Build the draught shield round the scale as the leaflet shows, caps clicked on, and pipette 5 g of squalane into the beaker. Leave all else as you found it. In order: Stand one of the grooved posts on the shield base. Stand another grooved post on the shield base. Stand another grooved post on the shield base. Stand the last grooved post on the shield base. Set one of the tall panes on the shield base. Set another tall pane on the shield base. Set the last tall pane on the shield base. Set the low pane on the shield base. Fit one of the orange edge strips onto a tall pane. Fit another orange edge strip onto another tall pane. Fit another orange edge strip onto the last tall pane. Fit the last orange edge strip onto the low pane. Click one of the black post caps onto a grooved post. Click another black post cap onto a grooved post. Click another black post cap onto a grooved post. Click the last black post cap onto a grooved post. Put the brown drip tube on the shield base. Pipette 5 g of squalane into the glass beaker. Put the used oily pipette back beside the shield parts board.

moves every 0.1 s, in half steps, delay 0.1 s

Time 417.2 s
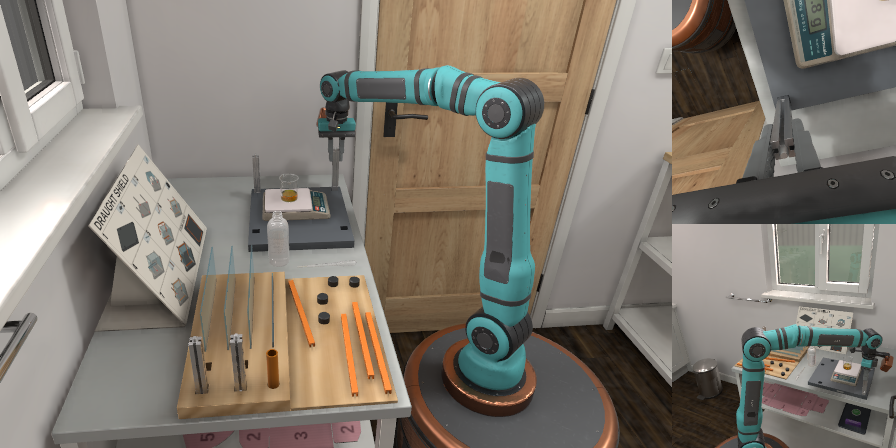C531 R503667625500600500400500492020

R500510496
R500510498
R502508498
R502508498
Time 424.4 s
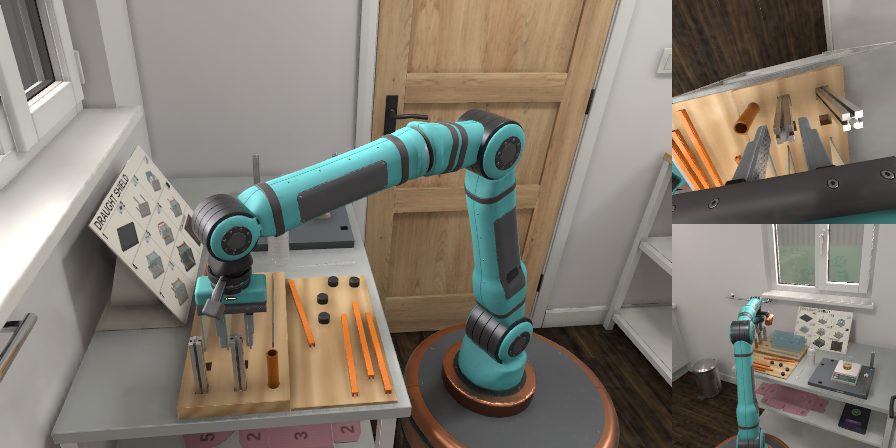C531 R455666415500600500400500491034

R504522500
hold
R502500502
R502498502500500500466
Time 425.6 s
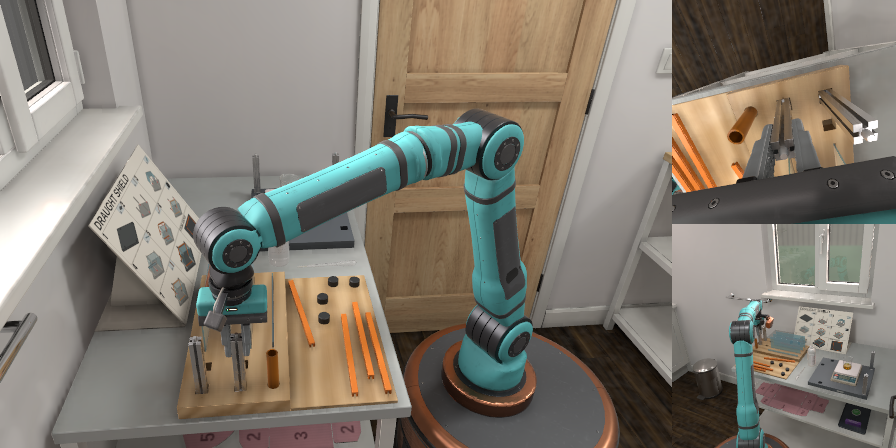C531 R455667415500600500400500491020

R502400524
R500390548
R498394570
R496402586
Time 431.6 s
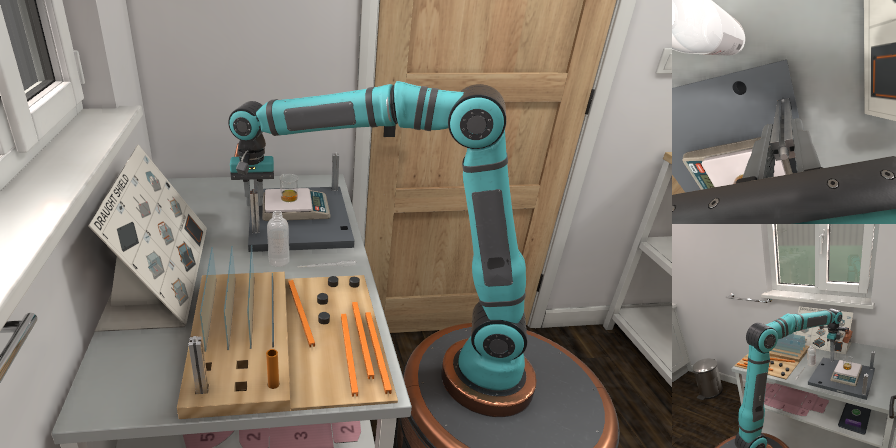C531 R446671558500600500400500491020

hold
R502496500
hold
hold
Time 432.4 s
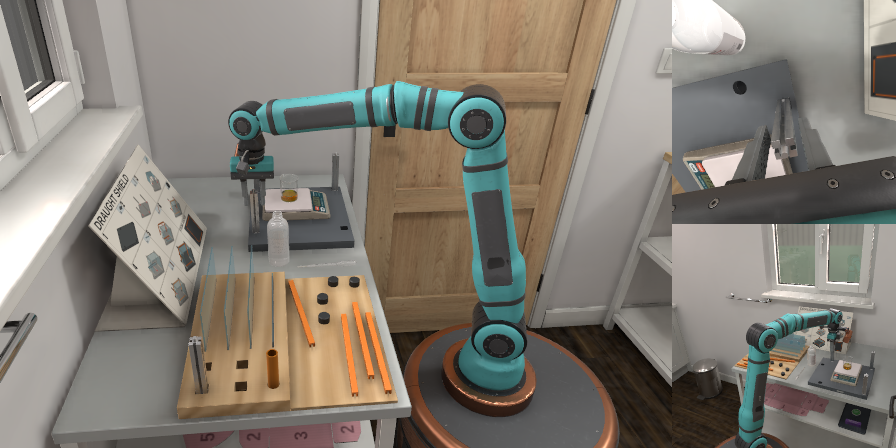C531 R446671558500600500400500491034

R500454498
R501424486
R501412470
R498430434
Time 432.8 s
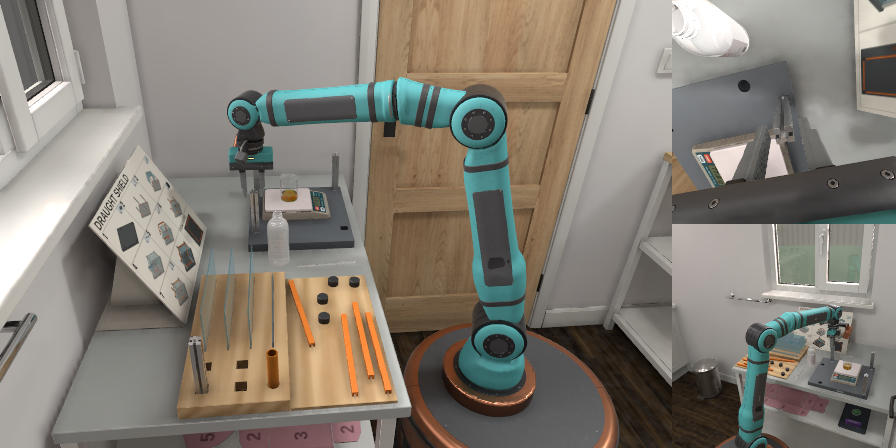C531 R446660555500600500400500491034

R495462399
R493488375
R495496369
R495498371
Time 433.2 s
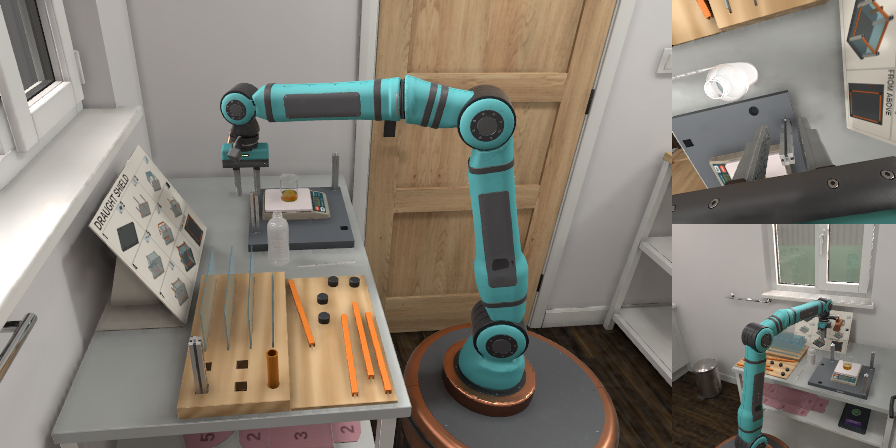C531 R445655535500600500400500491034

R495498371
R493498371
R493498371
R493498371
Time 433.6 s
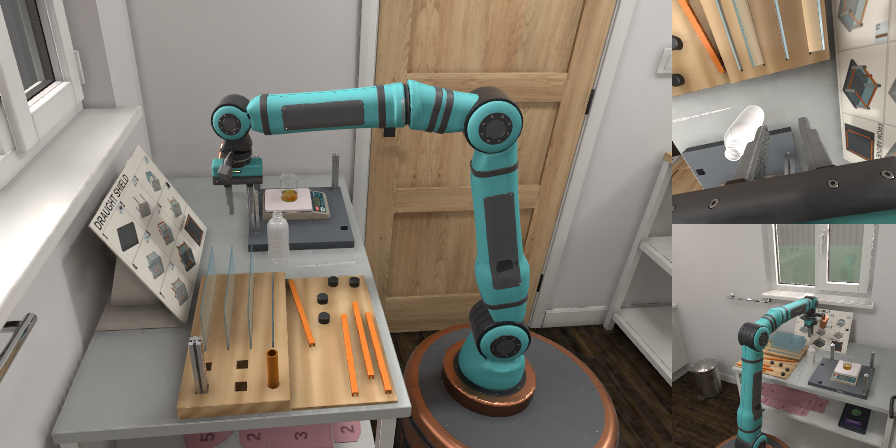C531 R444655514500600501400500491034

R495498371
R495496371
R495496373
R493496373
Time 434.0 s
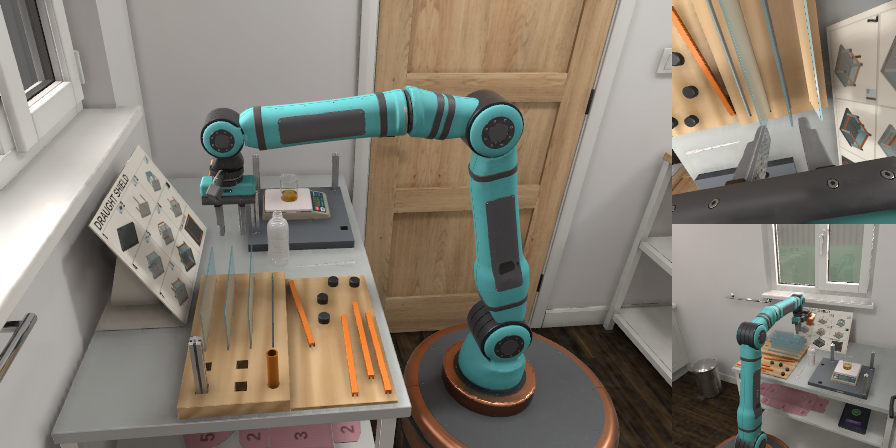C531 R442655490500600501400500491034

R495498373
R495498371
R495498373
R493496373
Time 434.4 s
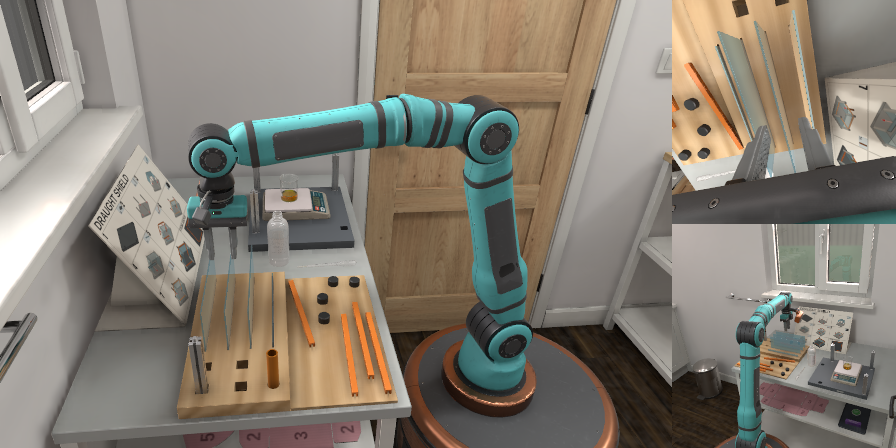C531 R441655466500600501400500491034

R493496373
R493498371
R495496373
R495496377
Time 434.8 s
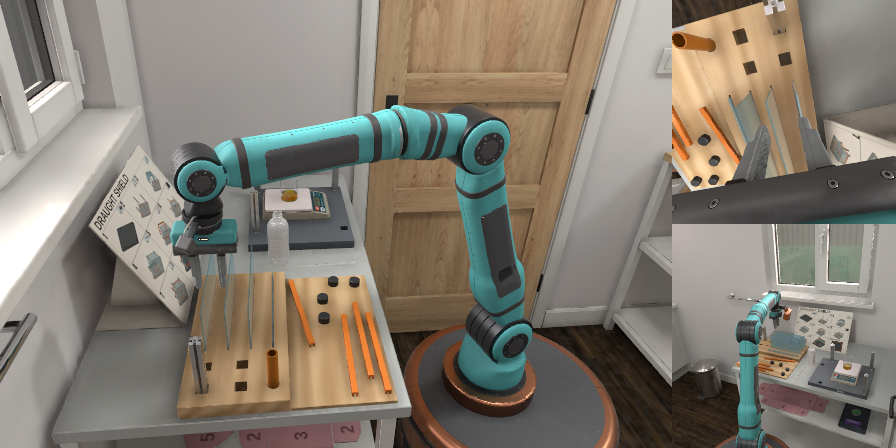C531 R439655439500600501400500491034

R496496385
R497498397
R498498411
R500496436
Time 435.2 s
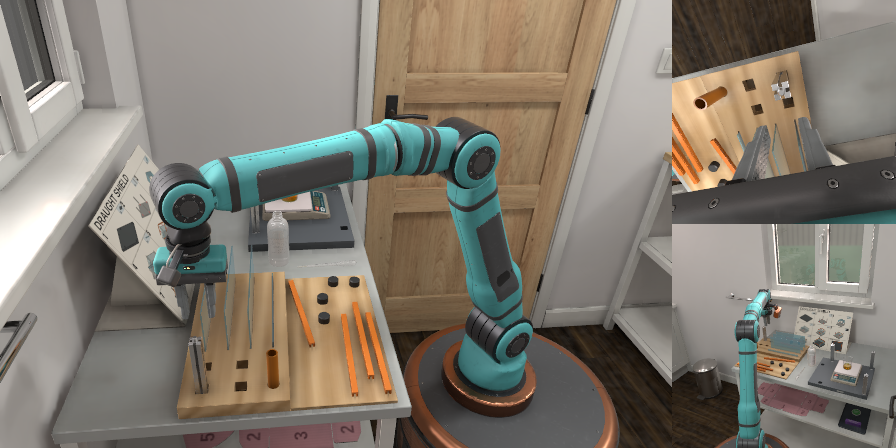C531 R438655421500600500400500491034

R500496460
R502496482
R503496494
hold
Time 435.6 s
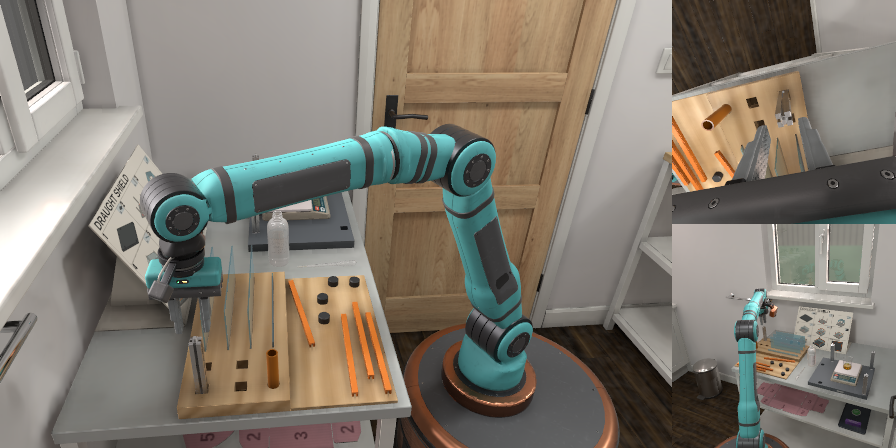C531 R438655414500600500400500491034

hold
hold
hold
hold
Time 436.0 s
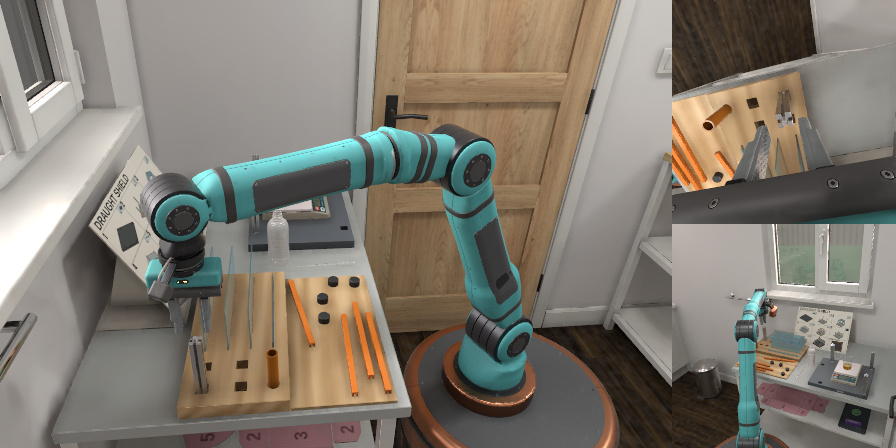C531 R438655414500600500400500491034

R502496504
hold
hold
hold
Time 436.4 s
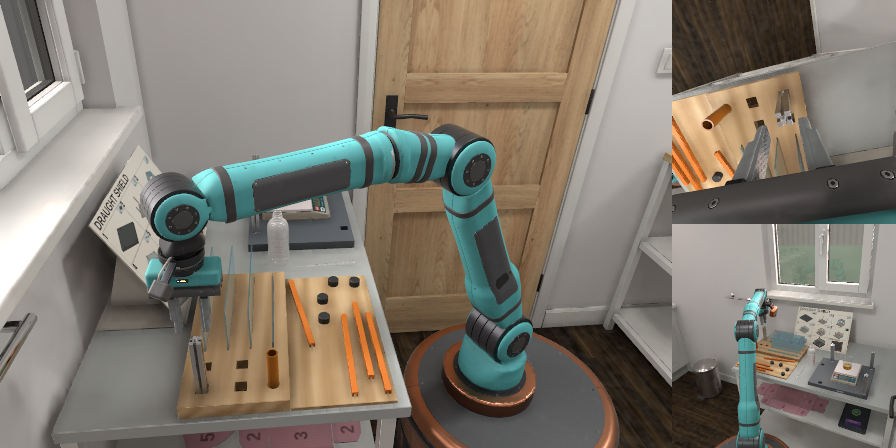C531 R437655414500600500400500491034

R504516500
R504538500
R504558500
R502564500
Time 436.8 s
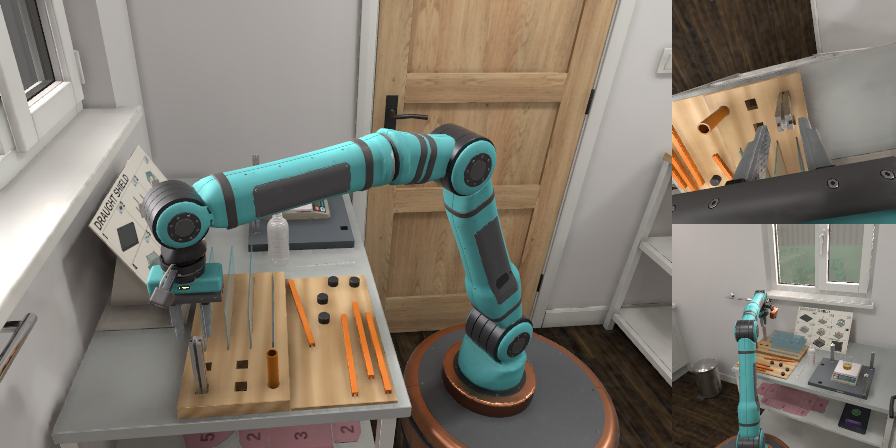C531 R438659414500600500400500491034

R502556500
R502542500
R504522500
R504508502
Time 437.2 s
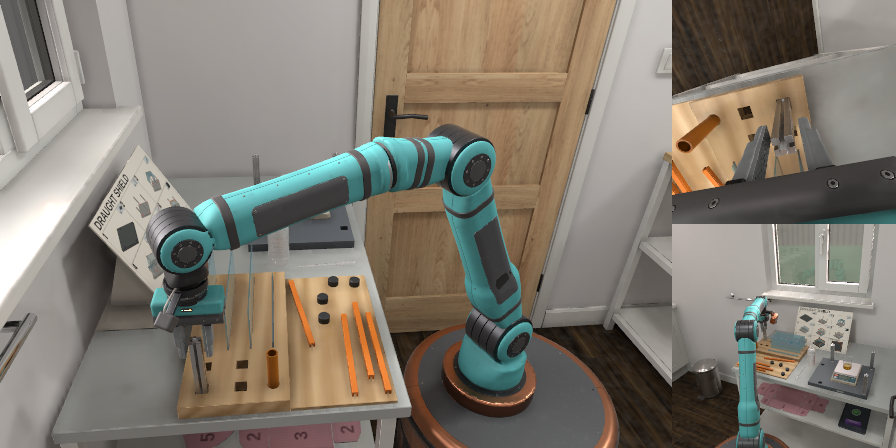C531 R437670414500600500400500491034

hold
R502496502500500500466
R502496500
hold
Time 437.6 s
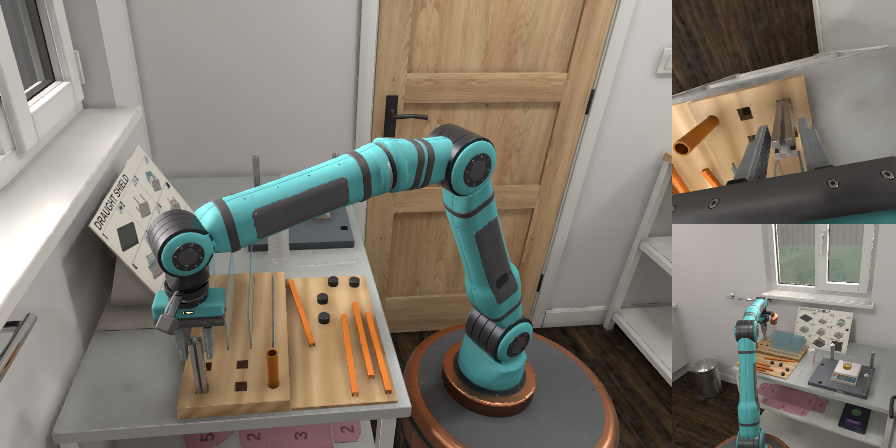C531 R438670414500600500400500491021

hold
hold
hold
R502478500
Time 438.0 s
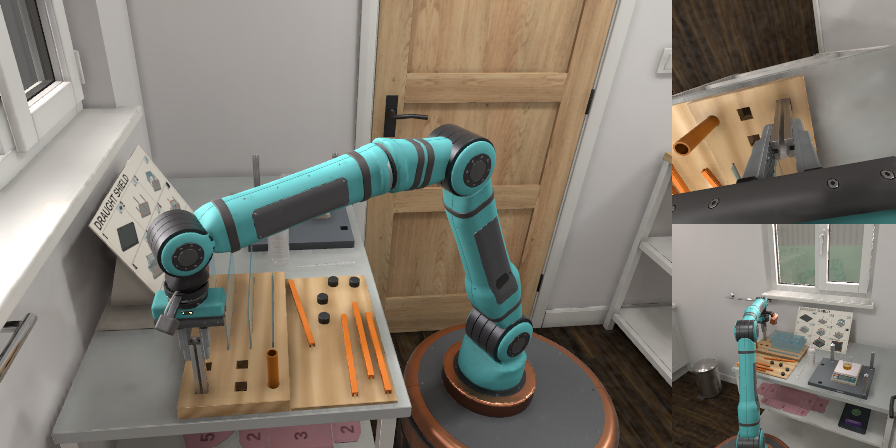C531 R438670414500600500400500491020

R504456502
R507424511
R512402523
R522394544
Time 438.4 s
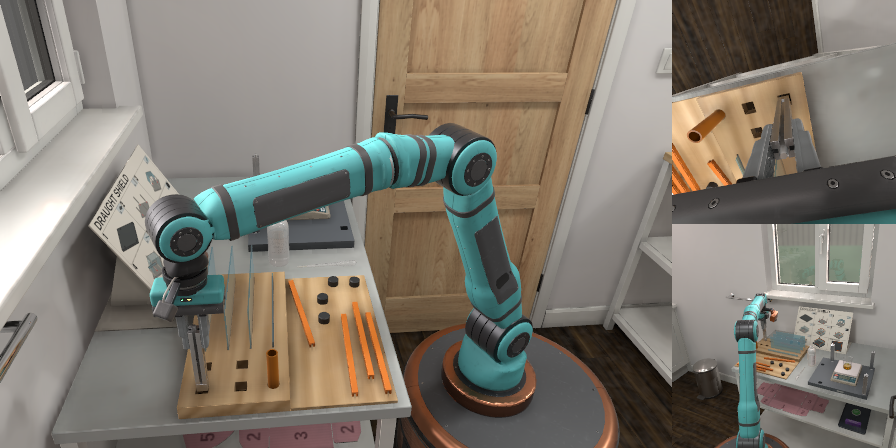C531 R438659415500600500400500491020

R533400563
R539408578
R543414586
R546430594
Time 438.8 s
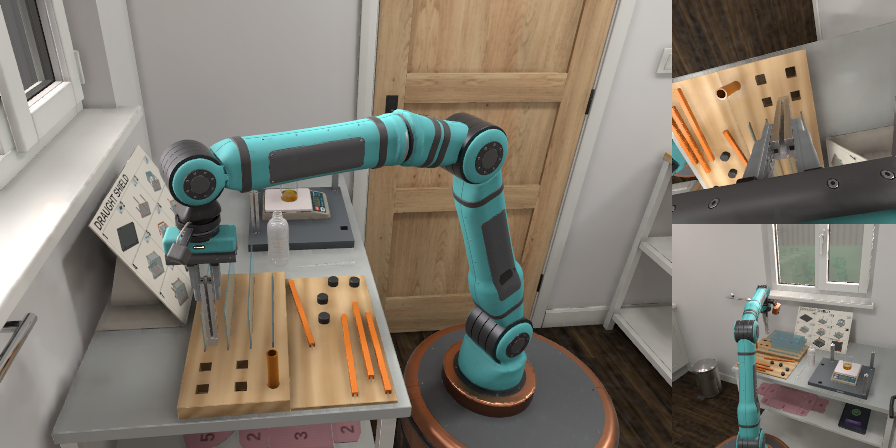C531 R444642428500600500400500491020

R551448603
R555470611
R556486613
R556496613
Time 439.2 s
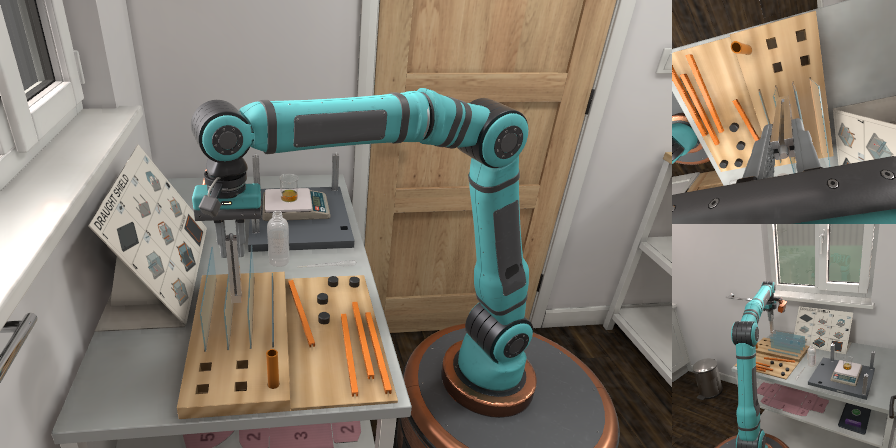C531 R454636448500600499400500491020

R556500615
R556504615
R556508613
R557514613
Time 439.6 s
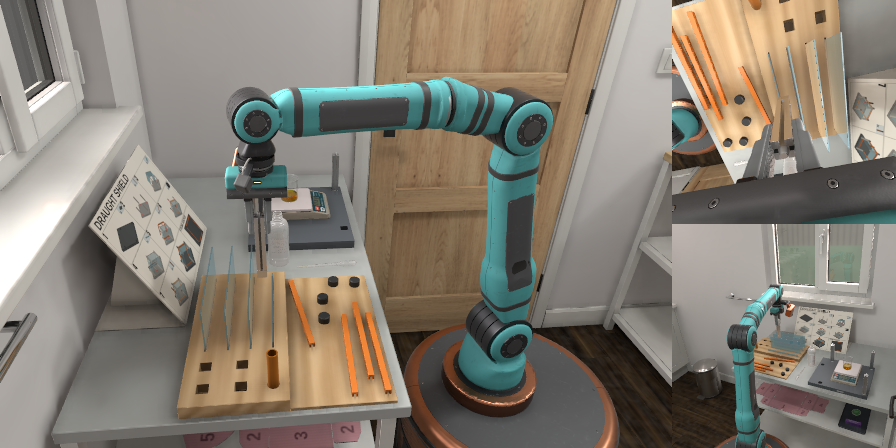C531 R464637469500600499400500491020

R554518613
R554520613
R554520613
R557520611
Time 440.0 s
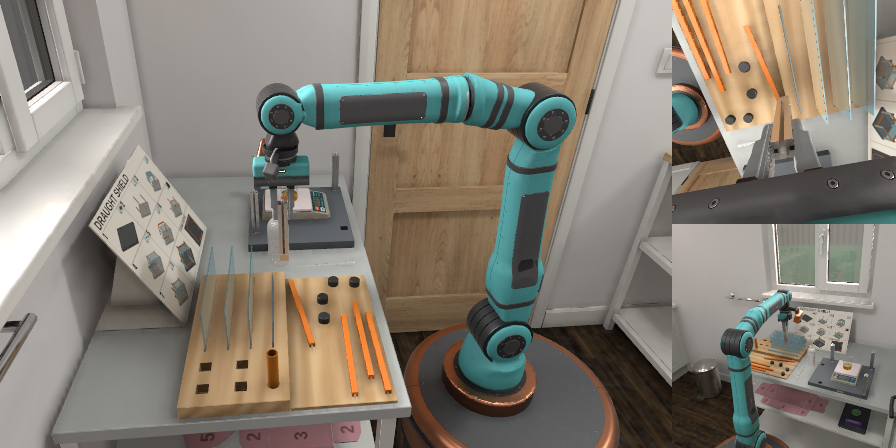C531 R472641487500600499400500491020

R556520613
R557520613
R555522613
R555522611
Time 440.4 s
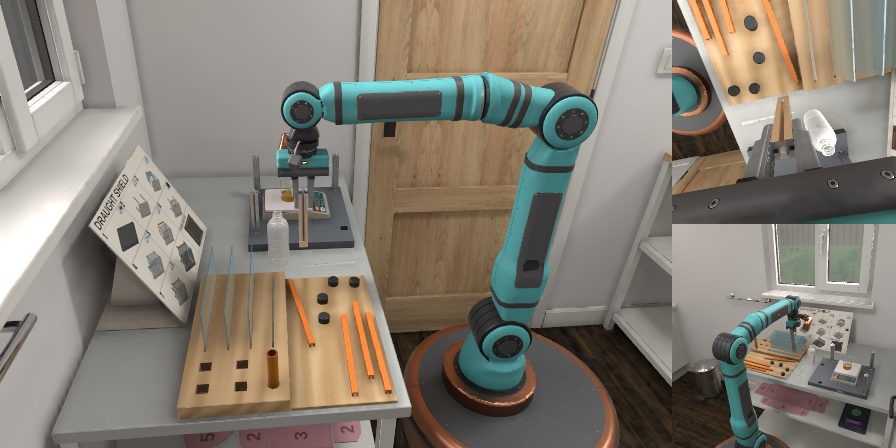C531 R484646511500600499400500491020

R555520611
R555520613
R555520613
R555522613
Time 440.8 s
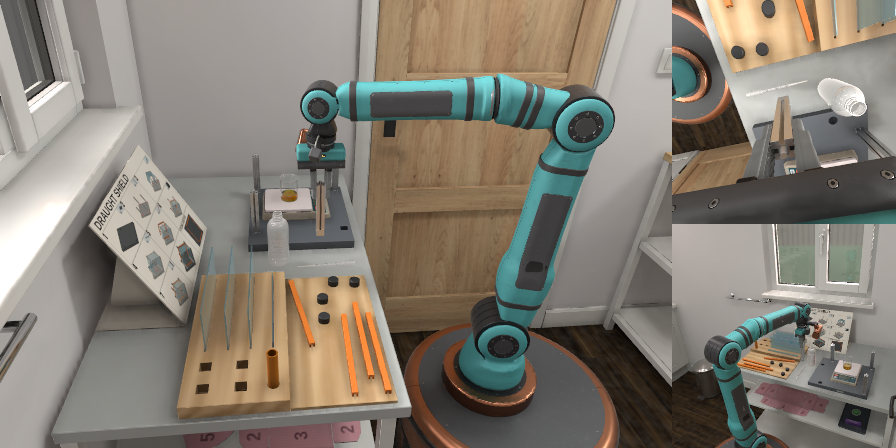C531 R494650531500600499400500491020

R555520613
R555520613
R553522611
R546532598
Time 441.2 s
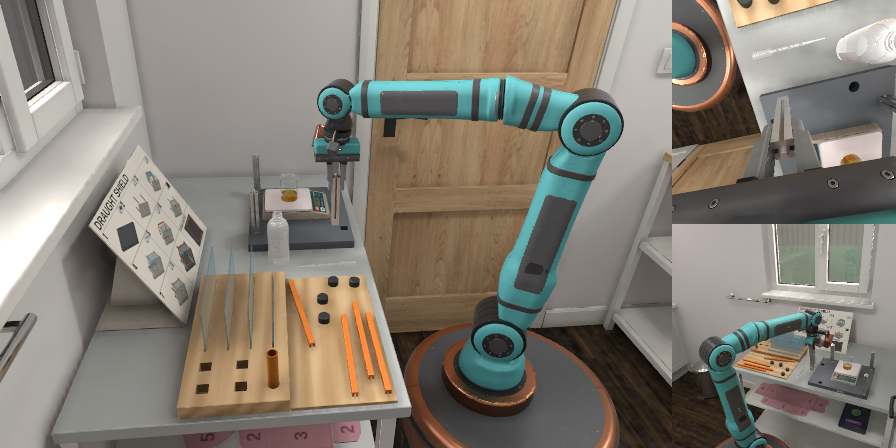C531 R502654550500600499400500491020

R539540580
R524540550
R512532523
R503518506
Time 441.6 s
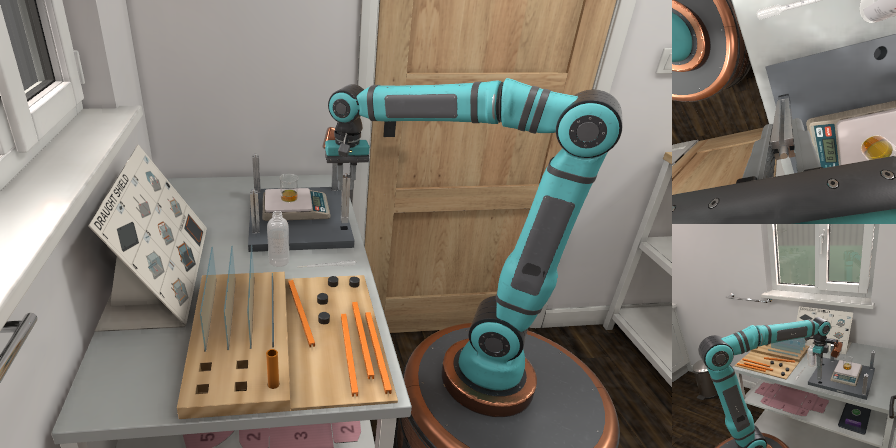C531 R508661563500600500400500491020

hold
hold
hold
hold
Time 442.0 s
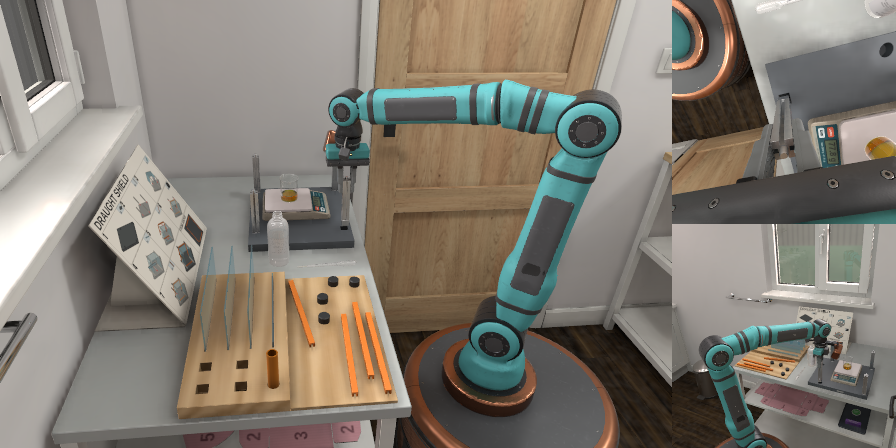C531 R509663563500600500400500491020

hold
R500498498
hold
R500498498
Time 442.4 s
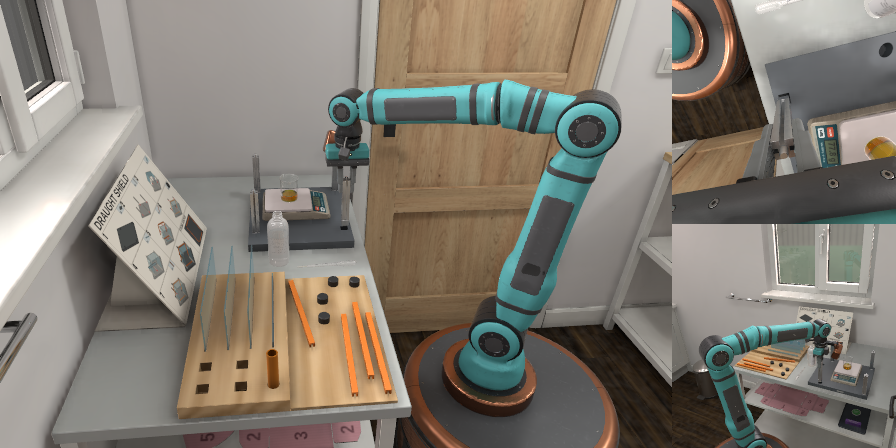C531 R508663563500600500400500491020

hold
hold
R502500498
R502504500
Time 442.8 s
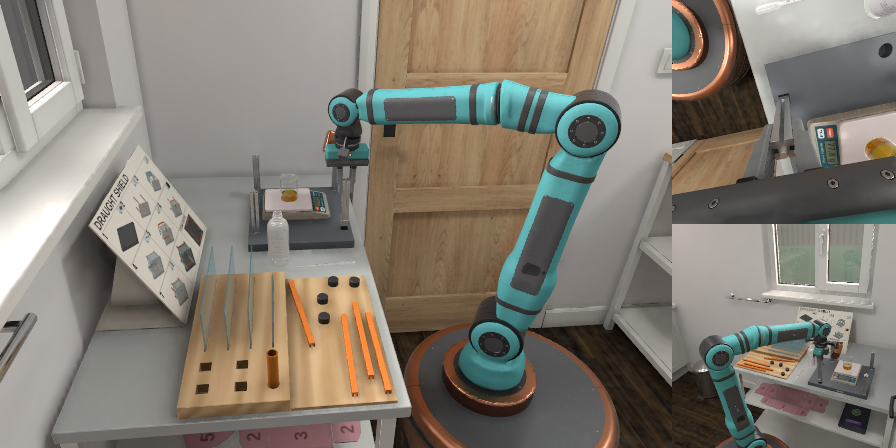C531 R508663563500600500400500491020

R502508500
R502510500
R502510500
R502510500
